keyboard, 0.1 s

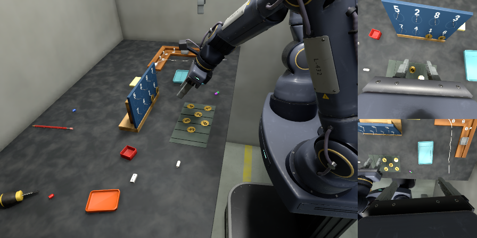R 69 234 876, 0 100 0, 14 0 99, 110. L -11 444 653, -55 83 13, 22 -1 97, 46. Camera 577, -4 66 75, 100 5 0

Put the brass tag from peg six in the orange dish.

L> a6 f10 w20 j3
